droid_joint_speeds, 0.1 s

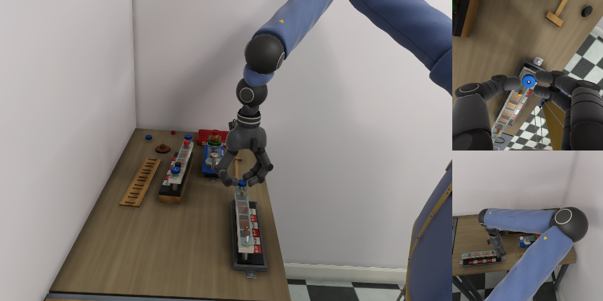R joints 120 25 -122 125 -60 12 -48, 606 -69 85, 0 -1 -100, -60 -80 0, 22, tips 0 -23 158, 15 22 160, -15 22 160. Torso joints 591. Base. Camera 265 726 611, 40 -80 -45, -87 -48 8

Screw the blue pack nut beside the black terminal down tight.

[0.06, -0.04, -0.12, 0.01, 0.13, -0.01, -1.80, 0.85, 0.000, 0.000, 0.000, 0.000, 0.000, 0.000, 0.000, 0.000, 0.000, 0.012, 0.000, 0.000, 0.00]
